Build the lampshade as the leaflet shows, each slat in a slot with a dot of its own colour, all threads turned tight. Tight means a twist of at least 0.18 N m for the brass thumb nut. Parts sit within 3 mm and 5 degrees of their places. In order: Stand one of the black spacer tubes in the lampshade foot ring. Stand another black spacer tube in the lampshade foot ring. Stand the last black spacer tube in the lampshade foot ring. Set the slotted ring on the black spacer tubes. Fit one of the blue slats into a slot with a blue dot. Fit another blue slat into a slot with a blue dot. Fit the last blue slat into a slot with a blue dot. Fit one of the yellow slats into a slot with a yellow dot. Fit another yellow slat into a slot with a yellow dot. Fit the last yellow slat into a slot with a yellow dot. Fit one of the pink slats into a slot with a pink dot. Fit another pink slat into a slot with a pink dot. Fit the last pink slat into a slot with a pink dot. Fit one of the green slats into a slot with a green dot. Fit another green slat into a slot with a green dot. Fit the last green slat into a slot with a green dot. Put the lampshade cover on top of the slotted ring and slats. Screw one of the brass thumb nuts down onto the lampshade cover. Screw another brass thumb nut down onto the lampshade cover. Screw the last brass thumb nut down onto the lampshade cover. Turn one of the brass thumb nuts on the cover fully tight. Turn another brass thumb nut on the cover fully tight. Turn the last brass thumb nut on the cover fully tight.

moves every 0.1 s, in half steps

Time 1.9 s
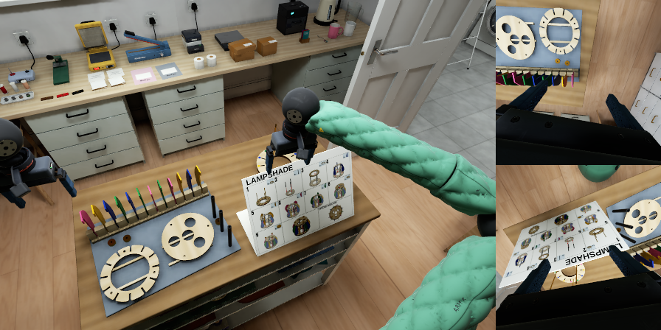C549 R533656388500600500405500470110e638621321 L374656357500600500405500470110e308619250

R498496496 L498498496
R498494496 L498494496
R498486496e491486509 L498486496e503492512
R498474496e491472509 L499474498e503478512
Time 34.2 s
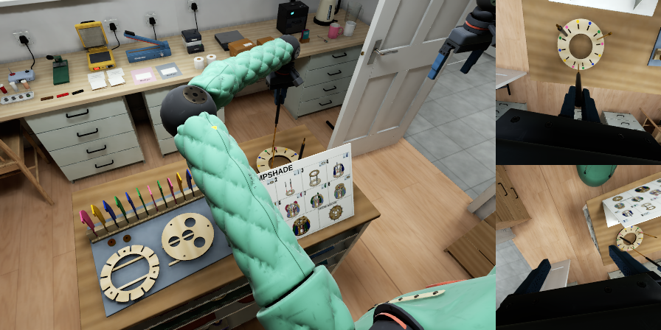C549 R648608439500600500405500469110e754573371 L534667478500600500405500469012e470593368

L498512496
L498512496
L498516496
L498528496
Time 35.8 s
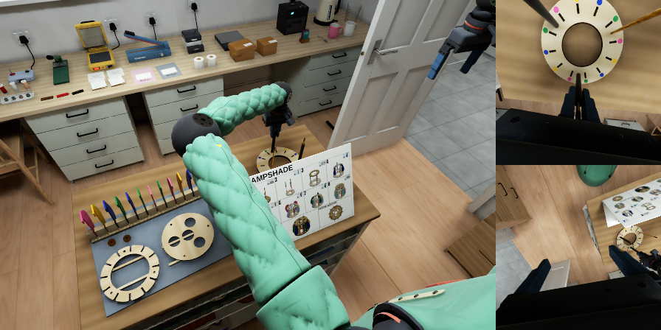C549 R648608439500600500405500469110e754573371 L534710478500600500405500469012e471615373

hold
hold
hold
L498498496500500500518
hold
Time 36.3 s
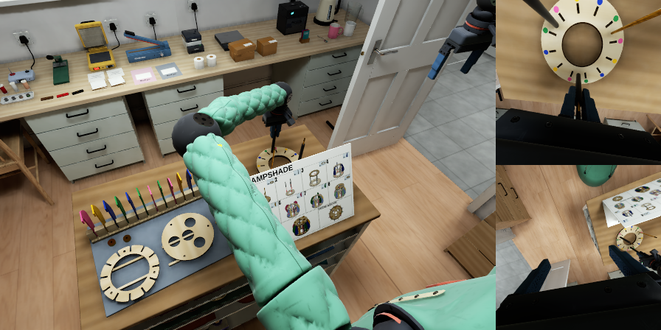C549 R648608439500600500405500469110e754573371 L534710478500600500405500469012e471615373

hold
hold
hold
hold
L499474498
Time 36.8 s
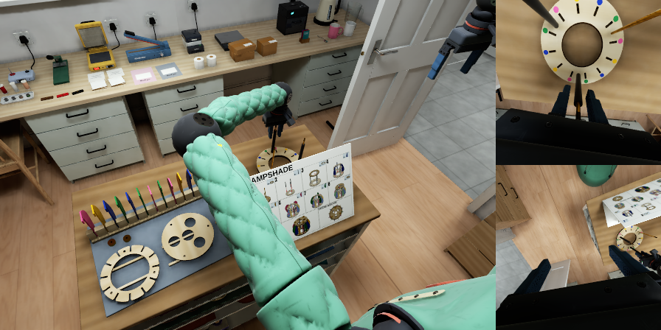C549 R648608439500600500405500469110e754573371 L534710477500600500405500469030e472615373

L499446498
L497412497e511468504
L498390496e509460500
L498378496e511454499
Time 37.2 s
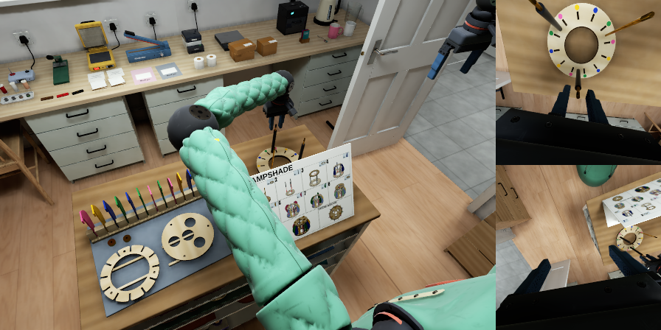C549 R648608439500600500405500469110e754573371 L534695478500600500405500469030e470607371

L497378495e513454500
L493378485e506452493
L486384469e489454481
L471416432500506500500e458464462
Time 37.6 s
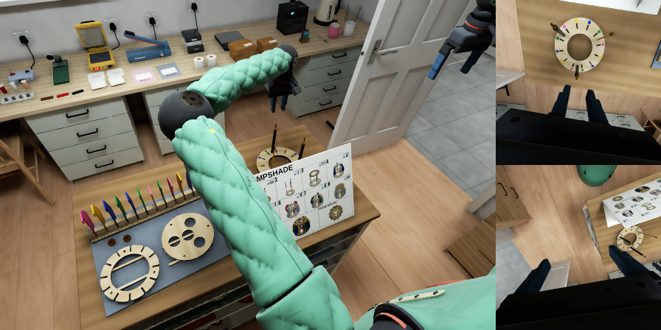C549 R648608439500600500405500469110e754573371 L533671475500600501405500469030e467594366

L458448396498510501500e432476443
L449478376497512499500e420486431
L449490371499512498503e420492427
L449498371499512498500e424498425
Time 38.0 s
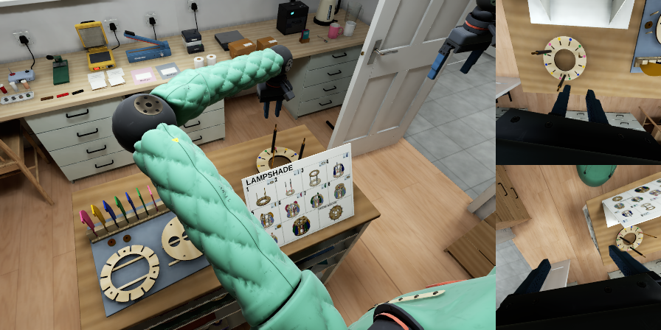C549 R648608438500600500405500469110e754573371 L524664453500600501403500477030e450588350

L452500372498510501500e427502423
L453500374498510501500e430506420
L449500371497512499500e431508413
L450498373497512499500e434510409
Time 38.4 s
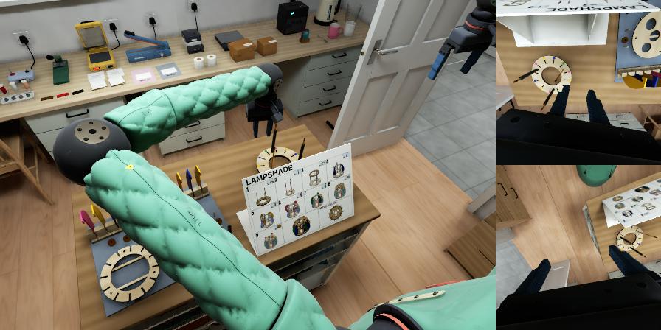C549 R648608439500600500405500469110e754574371 L514664427500600501401500484033e434587331

L449500371498512501500e438514408
L449500370498510501500e439516401
L449500370497510499500e443520396
L449500370497512499500e448524392
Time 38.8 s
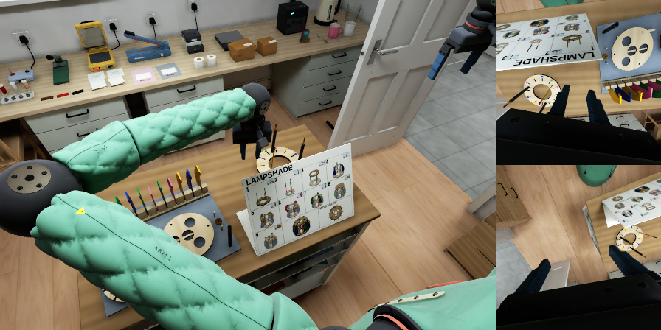C549 R648608438500600500405500469110e754574371 L504664402500600500400500492033e420589308

L449500371498512501503e450530387
L449502371498512501500e454536382
L452506377499510498500e460542380
L458532390497510499500e468548398
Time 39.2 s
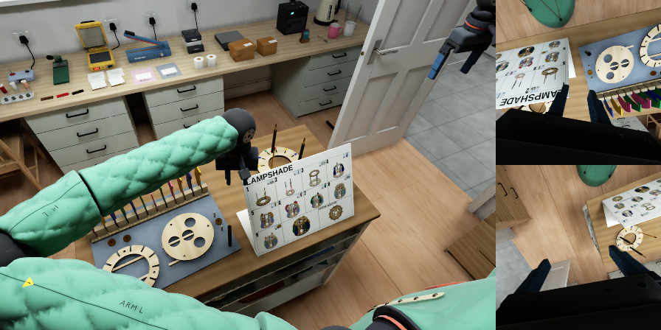C549 R648608438500600500405500469110e754574372 L494665376500600500400500500036e410596282

L467564414498508501500e476550425
L481592449e489544472
L493604479e493538503
L499600494e497532523
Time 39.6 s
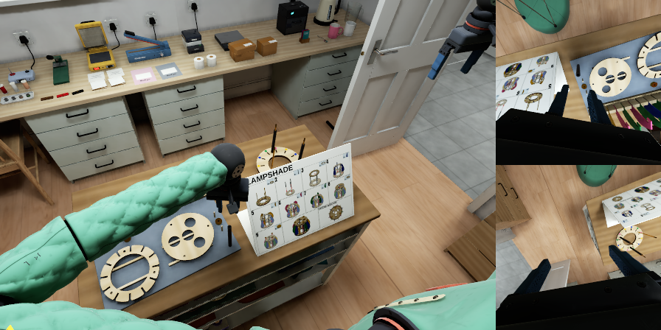C549 R648607438500600500405500469110e753574372 L490682364500600500400500504036e407605271

L501584497e497526523
L501558497e502518523
L500532496
hold
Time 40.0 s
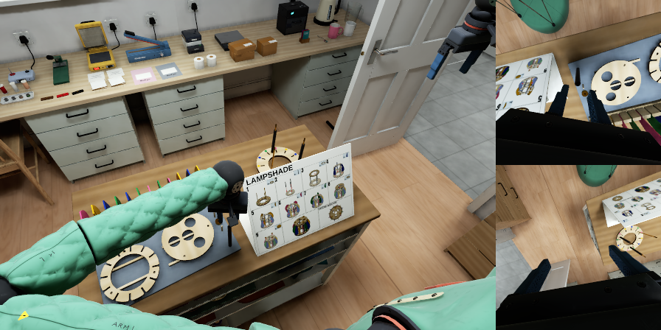C549 R648608439500600500405500469110e753574372 L489695364500600499400500503036e407610274

L500502496
hold
hold
hold
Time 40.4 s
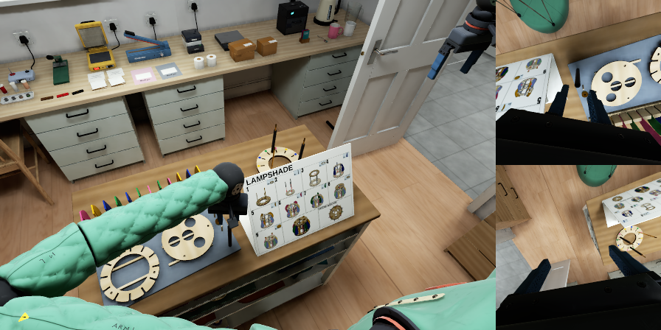C549 R648608438500600500405500469110e753574372 L489696364500600500400500503036e407610274

hold
L502498499
hold
hold
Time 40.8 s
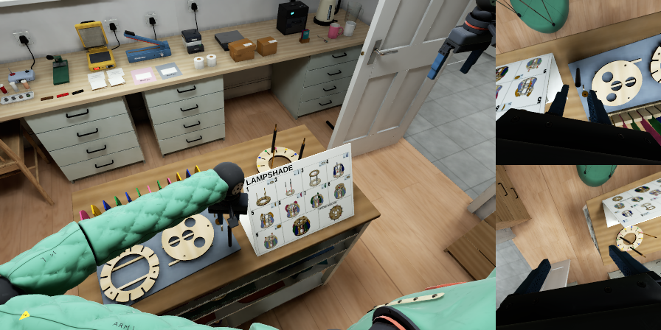C549 R648608439500600500405500469110e753574372 L490696364500600500400500503036e407610274

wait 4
L503512497
L502526495500500500496
L502540495
L501546497500500500491
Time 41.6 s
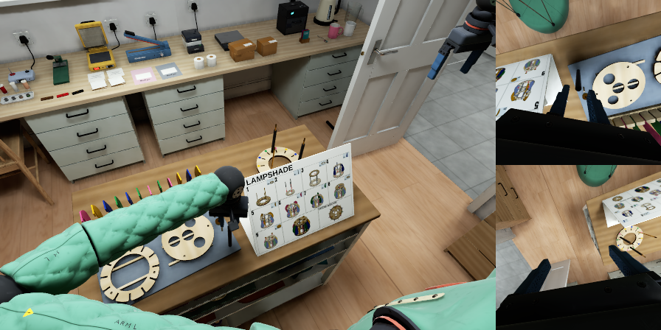C549 R648608438500600500405500469110e753574372 L490701364500600499400500503032e407612275

L503548497
L501544497e503510525
L501532497
L499518498
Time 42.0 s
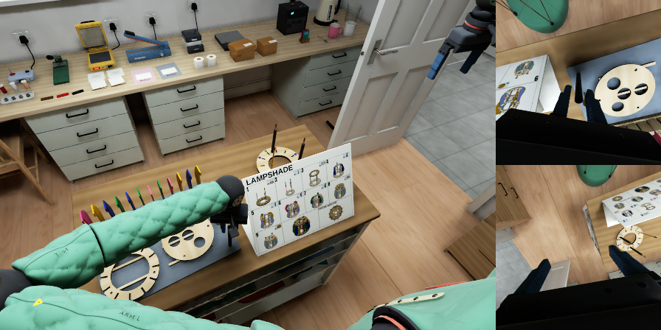C549 R648608439500600500405500469110e753574372 L490710364500600499400500504027e407614278

L501508497
hold
hold
L499498498502500499482
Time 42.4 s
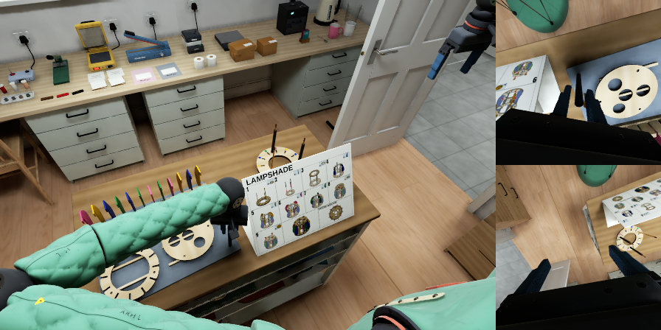C549 R648608438500600500405500469110e754574372 L490712364500600499400500504027e407615279

hold
hold
L501496497
hold
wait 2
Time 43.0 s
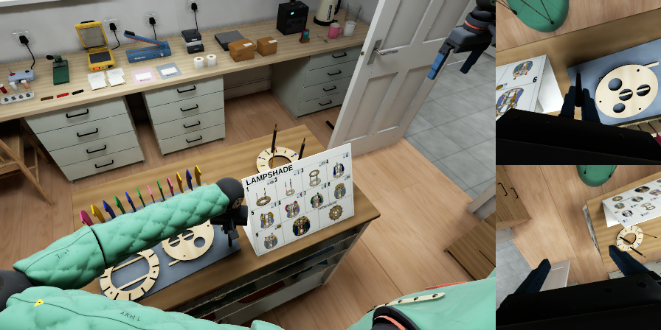C549 R648608439500600500405500469110e754574372 L490711364500600500400500504012e407615278

L501476497
L501448497
L501416497e502470490
L499392498e502462486
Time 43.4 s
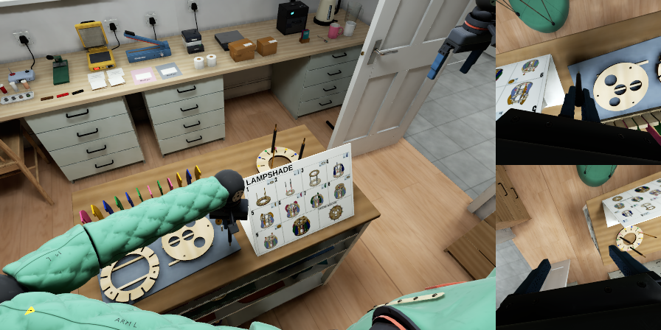C549 R648608439500600500405500469110e754574372 L490700364500600500400500504012e407612275

L500376500e505460487
L499376498e506462489
L501374497e507462492
L499374498e506462493
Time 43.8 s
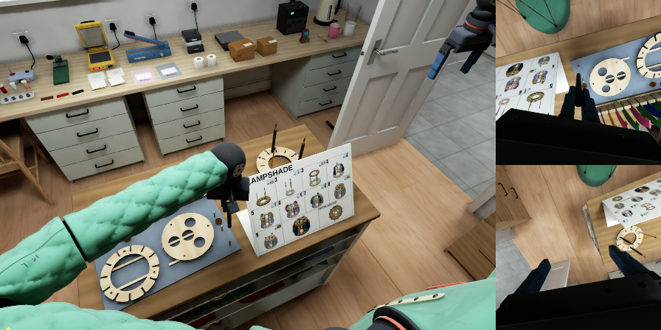C549 R648608438500600500405500469110e754574372 L490674364500600500400500504012e407604270

L499376498e508462498
L501374502e509460505
L509376514e513454523
L519390531e521444550
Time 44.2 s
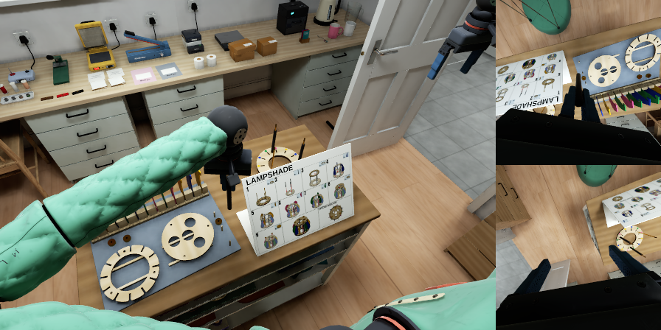C549 R648607438500600500405500469110e754574372 L491649366500600500400500504012e409596268

L535424566e529436588
L550458598
L561486617
L564496620
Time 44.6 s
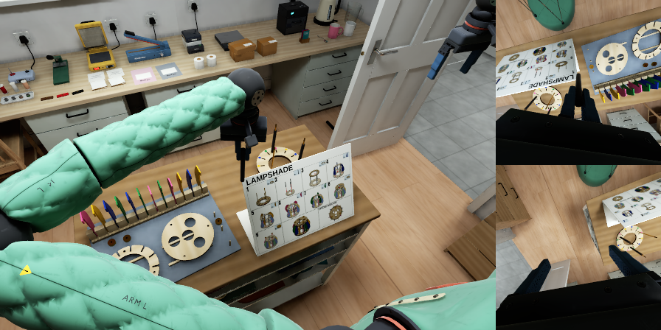C549 R648608439500600500405500469110e753573372 L501641386500600499400500504012e415584289

L563498616e558466634
L559498614e561472628
L559496614e567480626
L559498614e570488624
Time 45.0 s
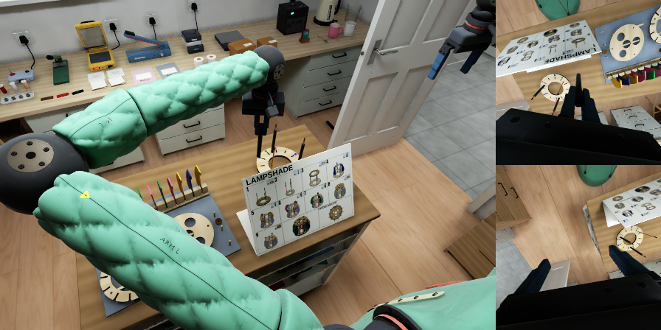C549 R648608439500600500405500469110e754574371 L514641411500600499400500504012e427577314

L557500615e576494621
L556500617e578500616
L556504617e581508613
L555512609e583514607
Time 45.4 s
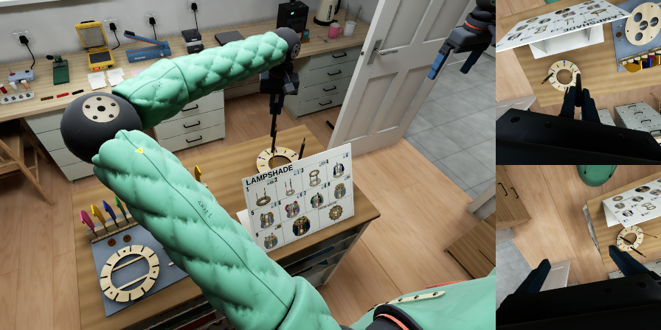C549 R648608439500600500405500469110e754574372 L526642435500600499400500504012e442576336

L541550580e562532586
L520590544e535548561
L503604516
L496588502
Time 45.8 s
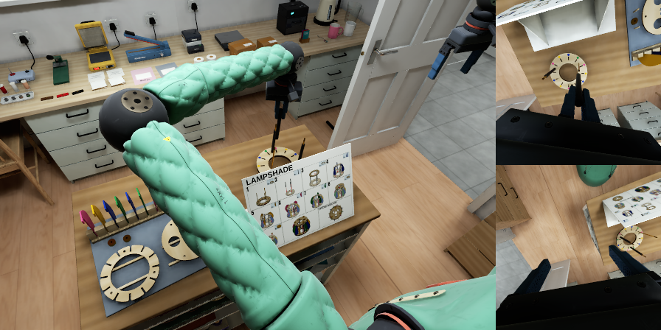C549 R648608439500600500405500469110e753573371 L531658445500600499400500504012e450582347

L497560497
L501536497
L501514497
hold
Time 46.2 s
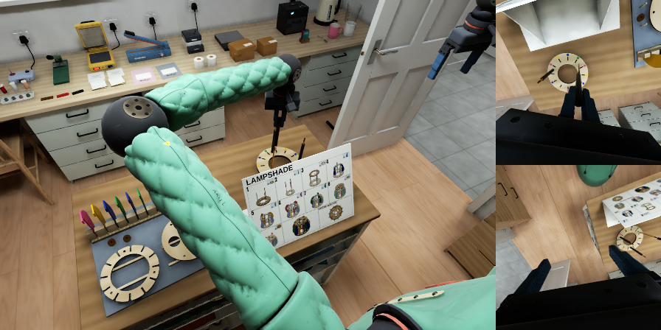C549 R648608439500600500405500469110e754574371 L531666445500600500400500503012e449587349

L498498496
hold
hold
hold
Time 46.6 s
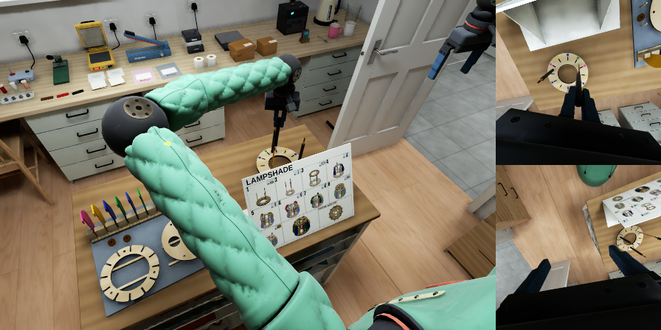C549 R648608439500600500405500469110e754573371 L531666444500600500400500504012e449587349

L497496497
L496496495
hold
hold
hold
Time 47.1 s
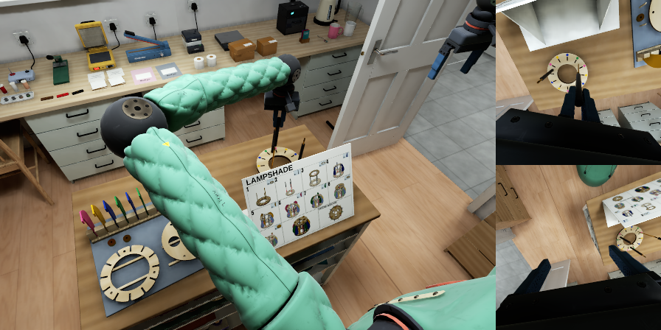C549 R648608439500600500405500469110e754573371 L530666444500600500400500504012e449587349

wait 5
L501496497
hold
hold
L498498496
hold
hold
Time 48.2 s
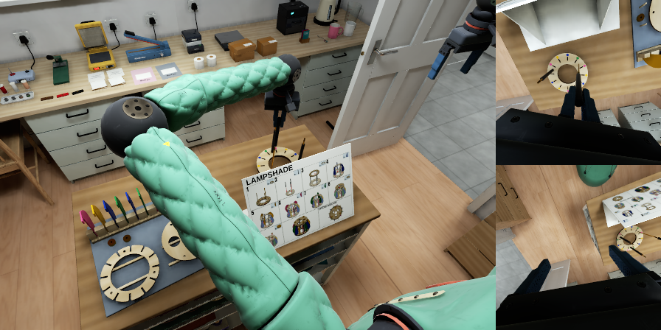C549 R648608439500600500405500469110e754573371 L531666444500600500400500504012e449587349

hold
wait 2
L498502496
L498508496
L498514496e511510515
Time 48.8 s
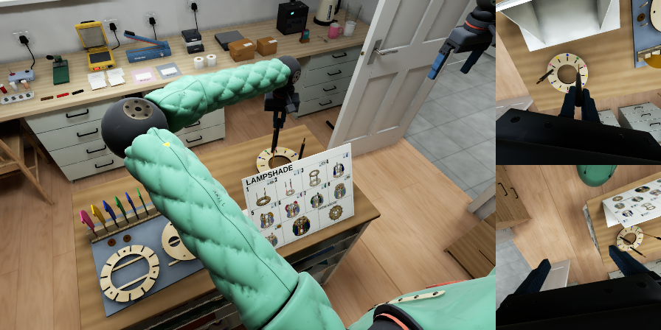C549 R648608439500600500405500469110e754573371 L531667444500600500400500504012e449588349

L498514496
L498512496
L498516496
L499530498
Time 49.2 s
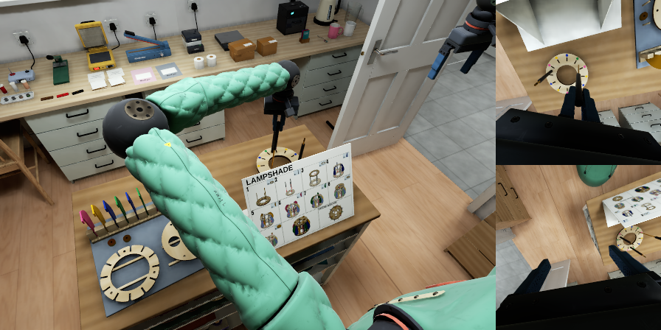C549 R648608439500600500405500469110e754573371 L530671444500600500400500504012e449588349

L499548498
L498564496e508540523
L498572496e511540524
L498574496e511542524
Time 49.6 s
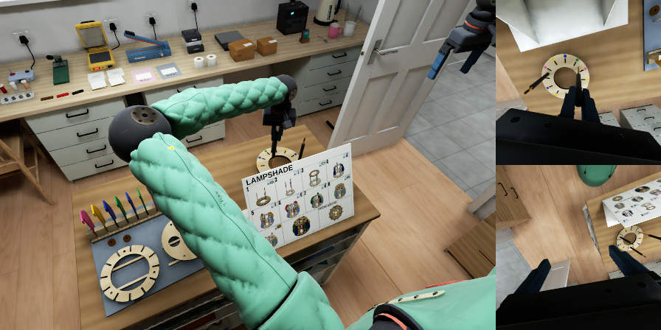C549 R648608439500600500405500469110e754573371 L530685444500600500400500504012e449594352

L500578496e512550525
L498578496e512550525
L498576496e510550522
L498570496e513548523
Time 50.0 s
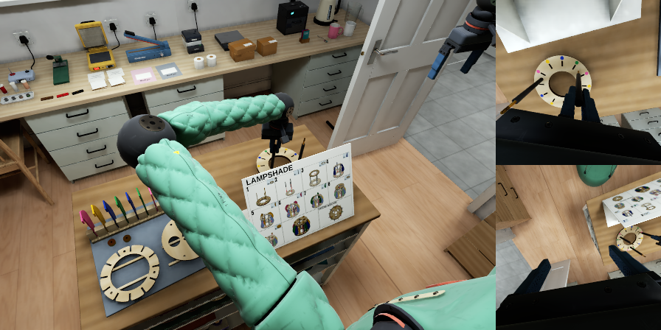C549 R648608439500600500405500469110e754573371 L530701444500600500400500504012e450602355

L498564496e511546519
L499544498e513534518
L498528496
L499510498
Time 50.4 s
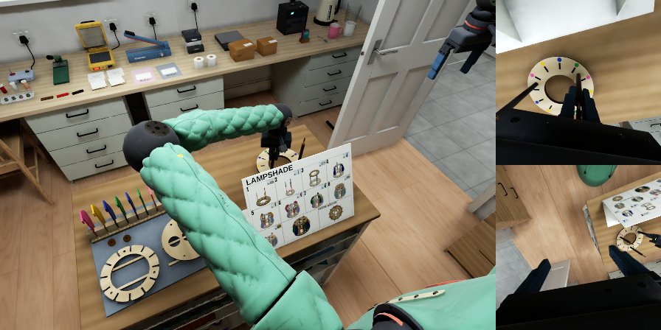C549 R648608439500600500405500469110e754573371 L531710444500600500400500504012e450608356

hold
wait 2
L498496496500500500518
hold
hold
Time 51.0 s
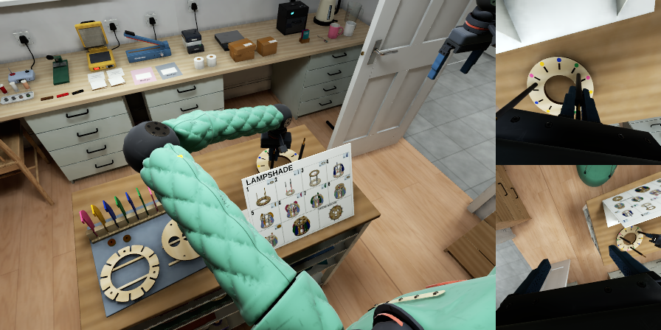C549 R648608439500600500405500469110e754573371 L530710444500600500400500504020e450608356

hold
hold
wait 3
L499476498
L499448498
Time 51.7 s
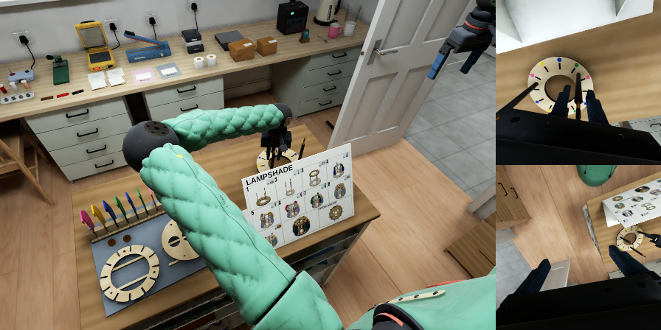C549 R648608439500600500405500469110e754573371 L531708444500600500400500504030e450608356

L497414497e502466495
L491394491e499454487
L469394475e479456468
L443412453500500500503e459468449
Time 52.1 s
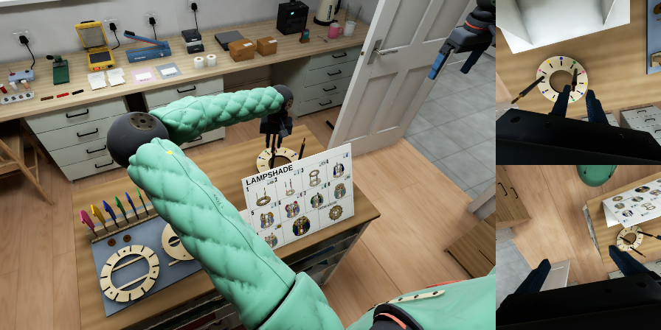C549 R648608439500600500405500469110e754574371 L527688441500600500400500504030e447598351

L413448435e439484429
L399478423500500500505e432500419
L392496418e432508415
L392498418e433512408
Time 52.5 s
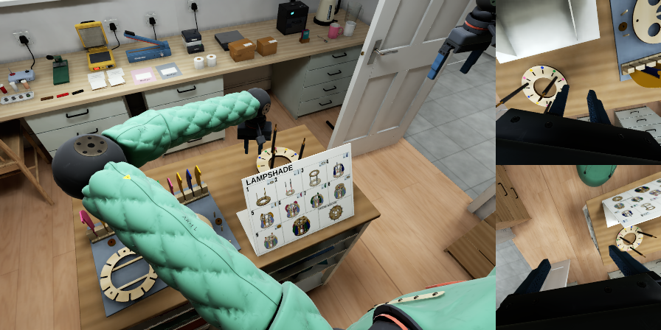C549 R648608438500600500405500469110e754573371 L506684426500600501400500504035e432595332

L394496419e437518406
L392498418498500501503e441516402
L394498419e448516401
L394498419e450524397
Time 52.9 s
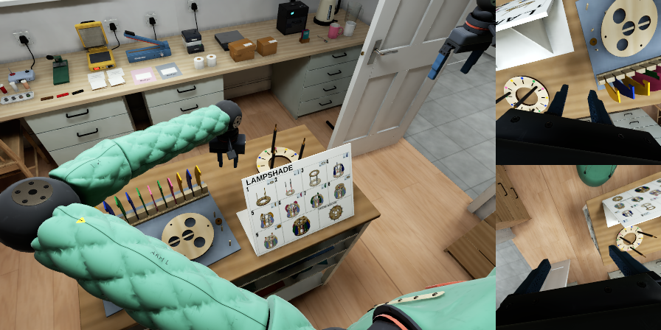C549 R648608439500600500405500469110e754574371 L484684410500600500400500504038e419597309

L392498418500498500500e454526391
L394498419500498500503e461526392
L391500416e467528390
L394498419e474530395
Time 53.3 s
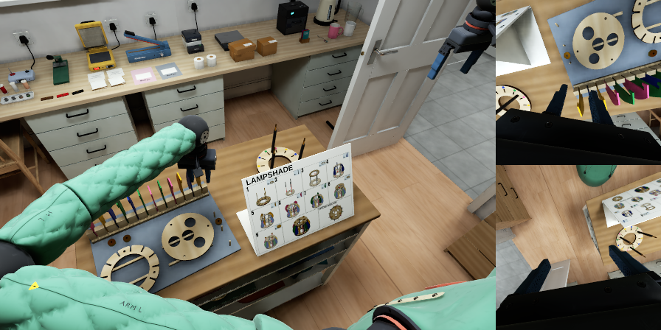C549 R648608438500600500405500469110e754574371 L462684393500600501400500503041e409603284

L392498418e477532389
L393498417500500500504e484538395
L393498417e490538397
L392496418e495536399
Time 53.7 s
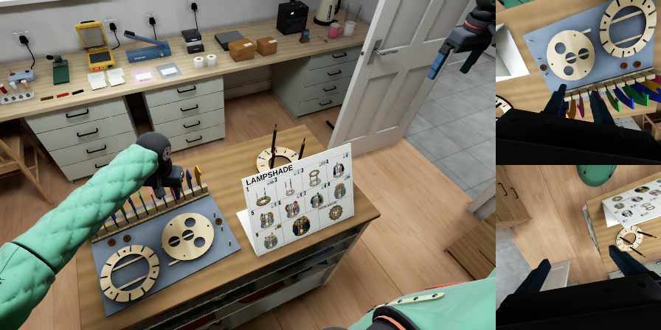C549 R648607438500600500405500469110e754574372 L440684377501600501400501503045e406611258

L394496419
L393498417498500501503
L397498420
L398498422
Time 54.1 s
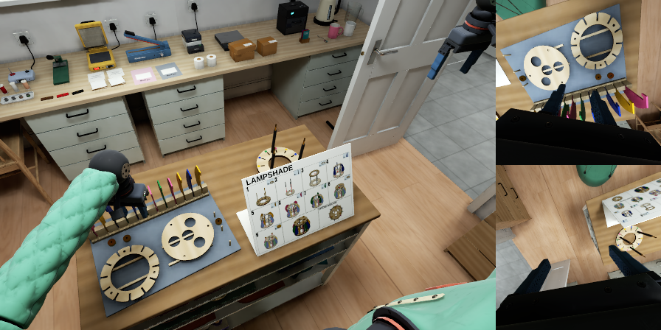C549 R647607438500600500405500469110e754574372 L418684360501600501400501503048e406620236

L395496421
L395498421501498502504
L403512424
L410534429
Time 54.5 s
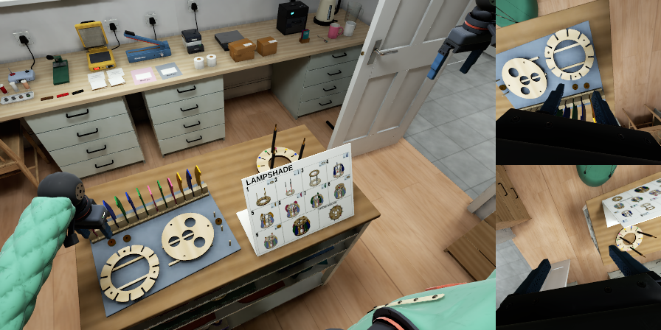C549 R647607438500600500405500469110e753574372 L397686344501600501400501502052e410628219

L441564453
L468590473
L491606491
L499608498
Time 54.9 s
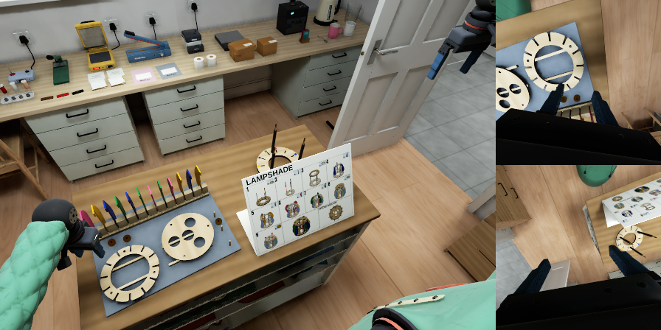C549 R647608438500600500405500469110e753574372 L390705339501600501400501502052e411630215

L504600498
L504582498
L503554497
L503532497
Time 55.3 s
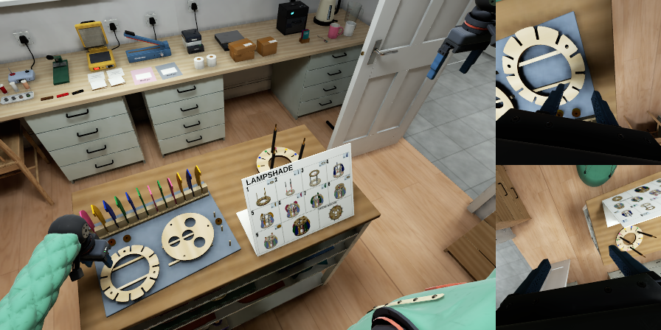C549 R647608438500600500405500469110e753574372 L390721339501600501400501502052e410629219

L502510499
hold
hold
hold
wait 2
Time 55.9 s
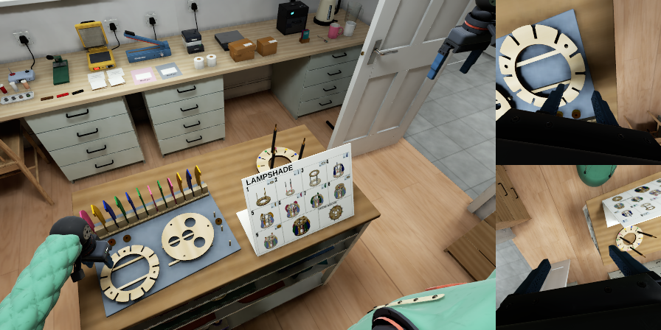C549 R647608438500600500405500469110e753574372 L390722339500600501400500502052e410629219

L504496500
L507494501
hold
hold
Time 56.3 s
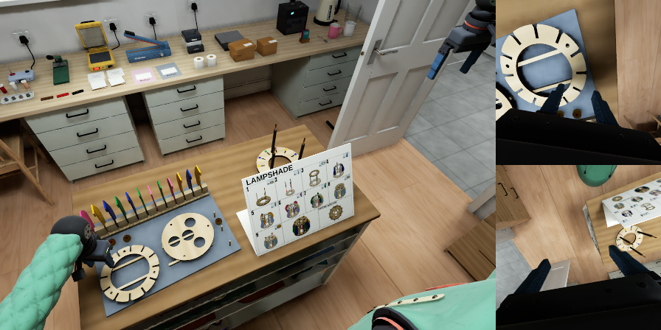C549 R647607438500600500405500469110e753574372 L391722340500600501400500502052e410629219

L502496499
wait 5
L503510497
L504524494
L504534494
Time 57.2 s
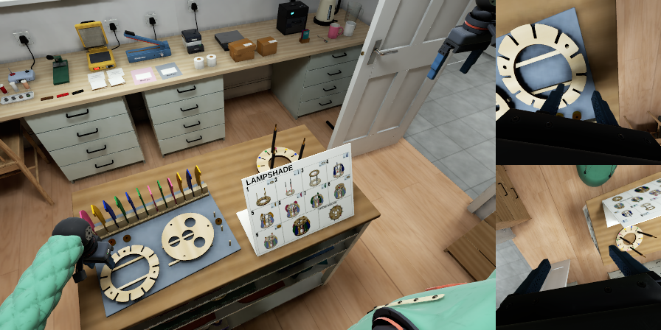C549 R647607438500600500405500469110e753574372 L391725339500600501400500502052e410629220

L504534494
L505530496
L505522496
L504516498
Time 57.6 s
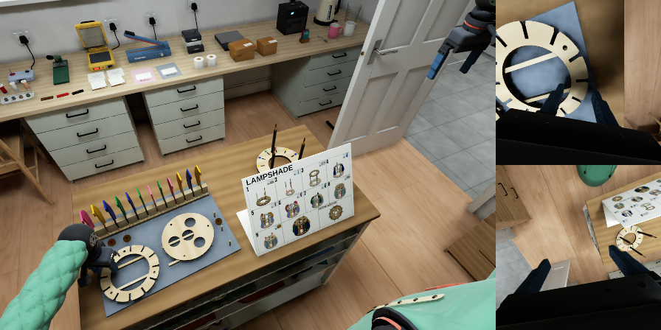C549 R647608438500600500405500469110e753574372 L391732339500600501400500502052e409629222

L504512498
hold
L502500499
L502496499500500500468
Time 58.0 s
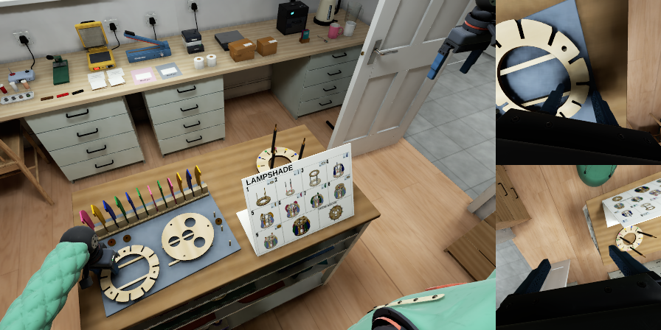C549 R647607438500600500405500469110e753574372 L391734338501600501400500502052e409629222

hold
hold
hold
hold
hold
